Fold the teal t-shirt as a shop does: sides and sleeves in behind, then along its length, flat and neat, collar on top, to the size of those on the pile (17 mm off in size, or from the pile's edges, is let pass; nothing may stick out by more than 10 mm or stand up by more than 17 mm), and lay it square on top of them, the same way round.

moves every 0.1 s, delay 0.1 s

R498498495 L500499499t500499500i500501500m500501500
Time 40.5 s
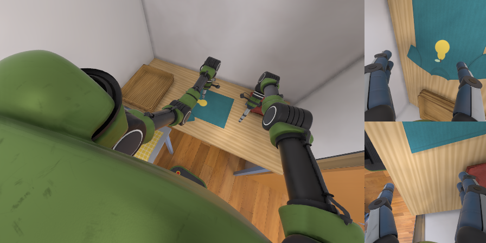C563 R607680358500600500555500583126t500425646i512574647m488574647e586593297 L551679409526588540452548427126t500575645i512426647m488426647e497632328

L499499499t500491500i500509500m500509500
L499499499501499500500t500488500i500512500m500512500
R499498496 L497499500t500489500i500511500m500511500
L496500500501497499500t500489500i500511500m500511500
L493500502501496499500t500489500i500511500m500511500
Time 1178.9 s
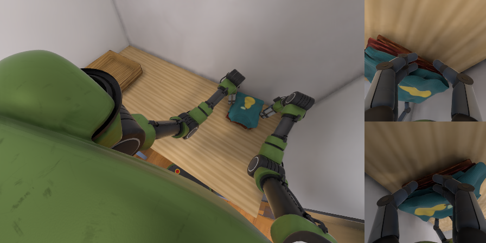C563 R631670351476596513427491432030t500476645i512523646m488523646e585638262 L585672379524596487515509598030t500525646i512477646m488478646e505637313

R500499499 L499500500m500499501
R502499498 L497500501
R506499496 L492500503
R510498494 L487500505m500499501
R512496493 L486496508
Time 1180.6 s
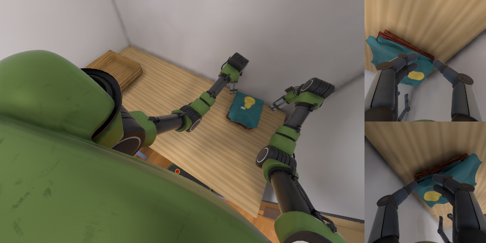C563 R638655356476596512427490432030t500476645i512523646m488523646e592629269 L583655386524596487515509599030t500525646i512477646m488477646e508631320

R499492504 L502492499
R499496501
L500498500
hold
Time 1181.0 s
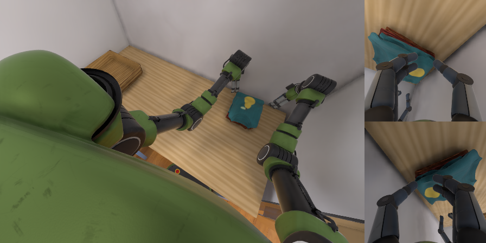C563 R638653357476596512427490432030t500476645i512523646m488523646e592627271 L584653386524596487515509599030t500525646i512477646m488477646e510630321

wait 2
R498499500 L500499499
R497500501500500499500 L502500498
R494501503500499498500 L506502496501501502500
R492504505499498496500 L510505494502502504500
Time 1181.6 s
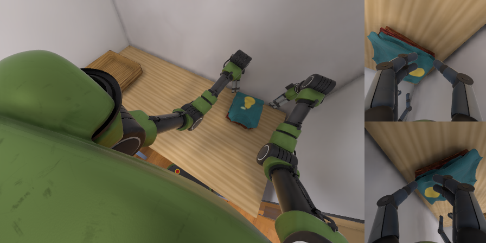C563 R638653358477596512427491432030t500476645i512523646m488523646e592627271 L585653386524596487515509599030t500525646i512477646m488477646e510630321

R489505507498497495500 L515507493503502505500
R487507508498497494500 L517508491503503505500
R486507509498497494500 L518508491504503506500
R486507509498497493500 L519508491504503506500
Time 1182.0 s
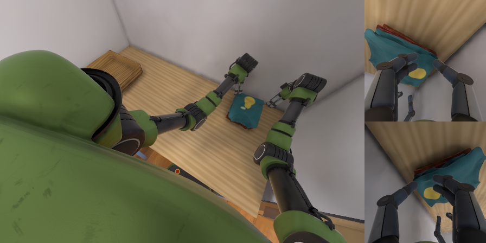C563 R634655360482598509429494430030t500476645i512523646m488523646e589627272 L590655384518598490517507598030t500525646i512477646m488477646e513628319

R487507509497498493500 L519509491504503506500
R487508508497498494500 L518510491504502505500
R490512507498498496500 L513512494503502504500
R493515505 L509516496
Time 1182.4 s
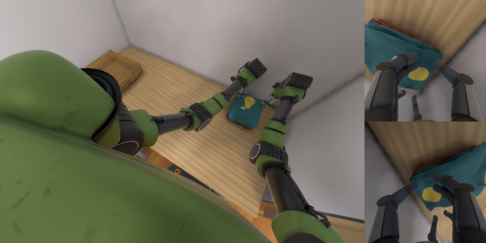C563 R630659364490599505431497428030t500476645i512523646m488523646e585628274 L597660381510599494520504598030t500525646i512477646m488477646e520624317

R496519503 L504518499
R498521501500500499500 L501519499
R499520500 L499517499
R499518499 L499515499
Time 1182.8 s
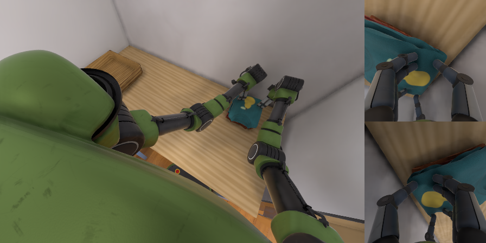C563 R629665365490599505431497428030t500476645i512523646m488523646e584629274 L598665381509599495521503598030t500525646i512477646m488477646e520624317

R499512499 L499511499
R499507499 L499507500
hold
Ri500500501
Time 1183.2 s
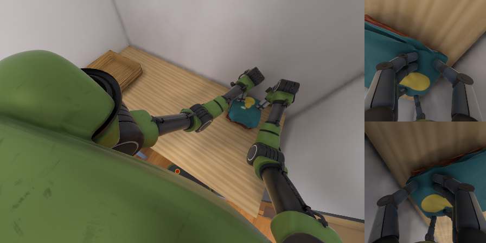C563 R629669365491599505431497428030t500476645i512523646m488523646e584630273 L598669381510599495521503598030t500525646i512477646m488478646e520624317

R499502500t500500501 Lm500499501
Lt500499500i500500501
hold
R499502499 L499501499
Rt500499500 Li500501500
R499501499m500500501 L499500499
R499499499 L499498499
R499495499 L499494499m500499500
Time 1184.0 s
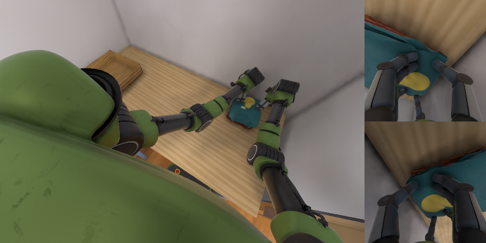C563 R629669365491599505431498428030t500476646i512523647m488523647e584630274 L598669381510599495520503598029t500524646i512477647m488477647e520624317

R499491499 L499490499
R499486499 L499485499t500501500
R498483499 L499482499
R497483497 L498483497501500500500m500501500
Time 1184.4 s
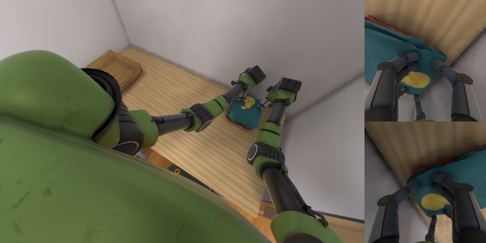C563 R629666365491599505431497428030t500476646i512523647m488523647e583629273 L598666381509599495521503598030t500524646i512477647m488476647e520624316

R496486494 L496486494
R494491489 L494491489
R493496486 L493496486
R493502487 L494502486
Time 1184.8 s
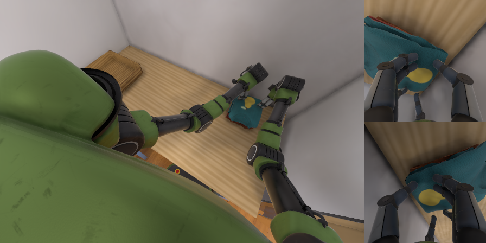C563 R628662362491599505431497428030t500476646i512523647m488523647e583630273 L597661379509599495520503598030t500525646i512477647m488477647e519625316

R494507490 L495506490
R496512494 L496512494
R498515497 L498515498
R499516499 L499516499
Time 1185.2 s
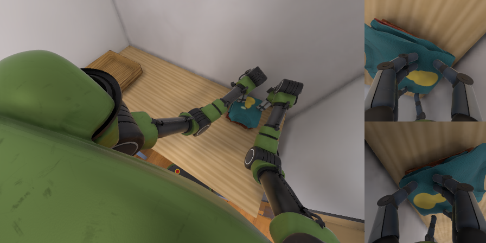C563 R626665360491599505431497428030t500476646i512523647m488523647e581634270 L596665376509599495521503598030t500525646i512477647m488477647e517629313

R499514499 L499515499
R499510499 L499511499
R499506499 L499506499i500499500
Rm500500499 Li500499500
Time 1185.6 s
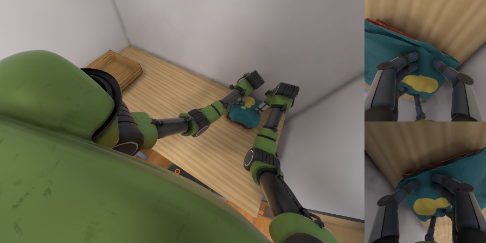C563 R626669359491599505431497428030t500476646i512523647m488523647e581634269 L596669376509599495520503598030t500524646i512478647m488477647e517629313

hold
R500501500 L499500500t500499500m500499500
R499498500i500500499 L499497500i500498500
R499492499 L499491500
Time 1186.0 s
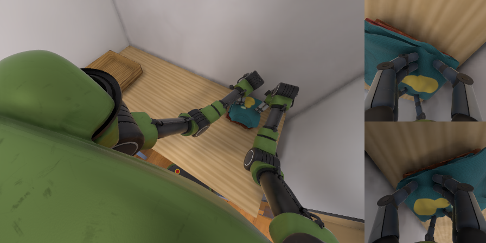C563 R626669360491599505431497428030t500476646i512523647m488523646e581634269 L596669376509599495520503598029t500524646i512478646m488477647e517629313

R499486499 L499484499
R498480497 L498479497
R497479494i500500501 L496479494
R493484487 L493485488i500501500
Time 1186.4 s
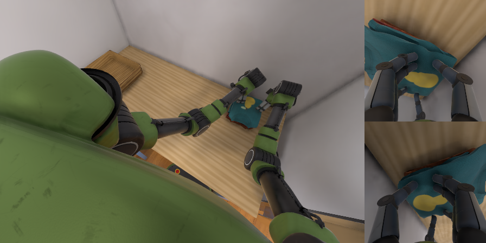C563 R626663359491599505431497428030t500476646i512523646m488523646e581634269 L595663375509599495520503598030t500524646i512476646m488477647e517629313

R489492481 L489492482t500501500
R487497476 L487497477
R486499475 L487498475
R486499475 L487499475
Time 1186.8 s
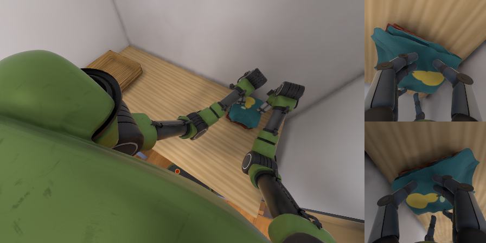C563 R622661352491599505431498428030t500476646i512523647m488523646e579638264 L592661368510599496521502598030t500524646i512477646m488477647e514633309

R487501476 L487501477
R490507481 L490507482
R493514487 L493514488
R496518494 L496519494
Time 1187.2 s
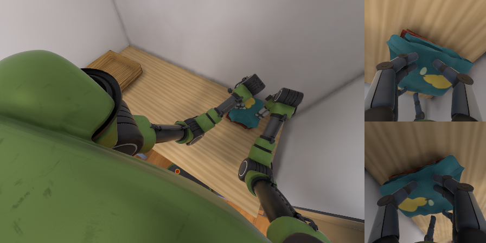C563 R619663345491599505431498428030t500476646i512523647m488523646e576643259 L588663362509599496521502598030t500524646i512477646m488477647e510638305

R498519498 L498520498
R499515499 L499515499
R499509499 L499509499
R499504499 L499504499
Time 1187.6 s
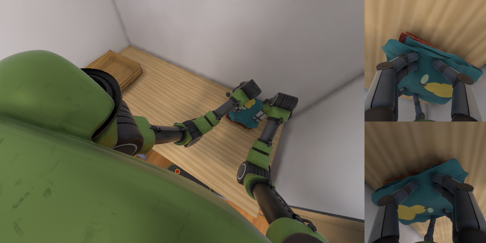C563 R618669345491599505431497428029t500476646i512522647m488523646e575644257 L588669361509599495520503598030t500524645i512478646m488477647e509639304

Ri500501500 Li500499501
R499501500 L499499500
R499497500m500500501 L499496500
R499489499i500502500 L499488500
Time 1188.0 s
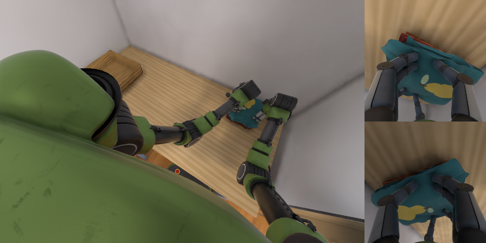C563 R618669345491599505431498428029t500476646i512522646m488523646e575644257 L588669361509599495521503598030t500524645i512478647m488477647e509639304

R500481500 L500480500i500498500
R501475502 L501474503
R503474507500501501500i500500501 L502473507i500500499
R506477513i500499500 L504477514i500501500
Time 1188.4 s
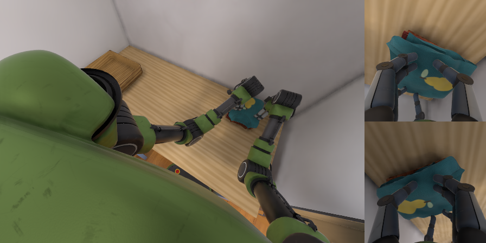C563 R619663345491599505431497428031t500476646i512524646m488523647e576643258 L588662362509599495520503598031t500524646i512476647m488477647e510638305

R510480519 L507480521499500499500
R512483523500500501500 L509484524
R513483524501500501500 L510484526499501499500
R512484524501501501500 L509484526500501499500
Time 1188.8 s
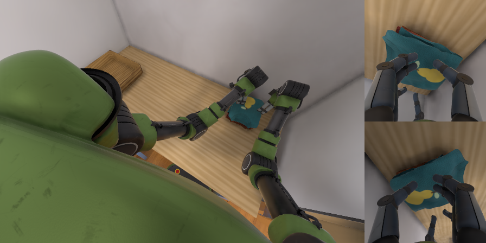C563 R622656352489599505431496428030t500476646i512523647m488523647e579638265 L591656369510599494520504598030t500524646i512477647m488477647e514633309

R512483523501501501500 L509483525500501498500
R511484523501501501500 L508484524
R511485521 L507485522
R508489515 L506489516500501499500
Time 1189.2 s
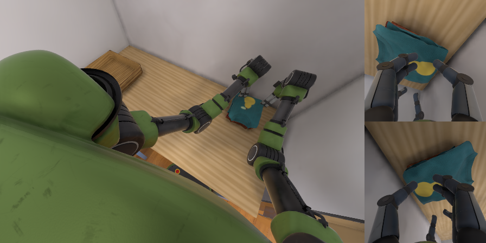C563 R627651360488599506430496429030t500476646i512523647m488523647e584630273 L594651378511599494522504598030t500524646i512477647m488477647e518626316

R505493509 L503493510
hold
R500498501501500500500
L499499499
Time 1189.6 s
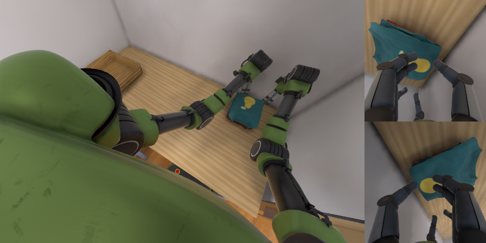C563 R628649363488599506430496429030t500476646i512523647m488523647e586626276 L596648381512599493522504597030t500524646i512477647m488477647e520622319

R499499499
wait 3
R498500497 L498500497
R496501495 L497500494
R494502491 L495502490
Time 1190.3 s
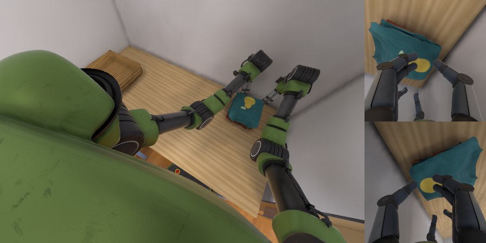C563 R628649363487599507430496429030t500476646i512523647m488523647e586626276 L596648381512599494522504597030t500524646i512477647m488477647e520622319

R491502487 L493503486500499500500
R489504483 L491504481
R488505481499500499500 L490505477
R487507479 L489506475500500501500
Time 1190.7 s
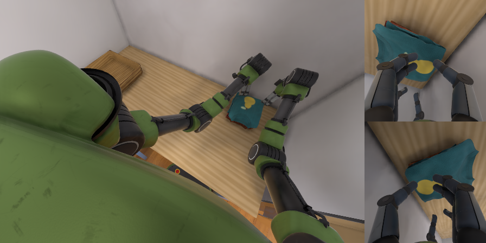C563 R626650360488599507430496429030t500476646i512523647m488523647e584630273 L594650377512599494522504598030t500524646i512477647m488477647e518626316

R486507478 L488507474
R485507477 L488507474
R485506477500499499500 L488507474
R485506477 L488507473
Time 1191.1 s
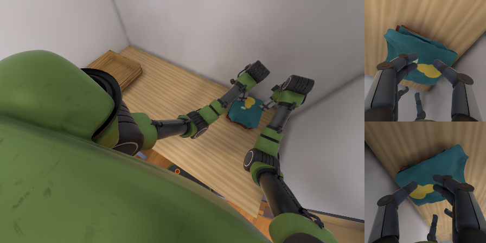C563 R622652352489599506430496429030t500476646i512523647m488523647e581636267 L590652368511599494522504598030t500524646i512477647m488477647e515632311

R485507477 L488507473500499501500
R485507477 L488507474
R486507477499500499500 L488507474
R486507477 L488507474500500501500
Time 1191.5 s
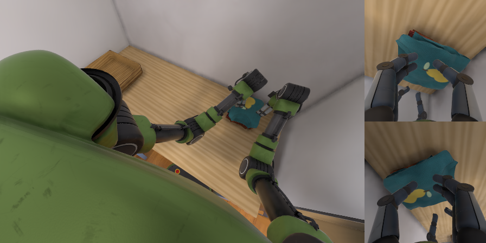C563 R617655345489599506430497428030t500476646i512523647m488523647e577641261 L586655360511599494521503598030t500524646i512477647m488477647e511638305

R486507477 L488507474
R486507477499499500500 L489507474
R486508477 L489508474
R486510478 L489510476501500501500
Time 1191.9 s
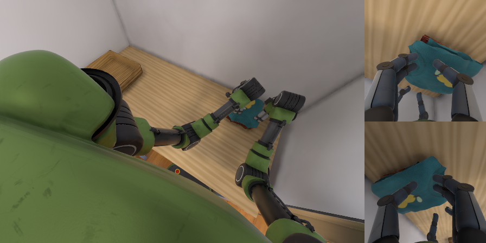C563 R612658336490599506430497428030t500476646i512523647m488523647e572647253 L582658350510599495521503598030t500524646i512477647m488477647e505643298

R488514481500500499500 L490514479
R490518484 L490519483
R493520489 L493521487
R495521493 L495521492
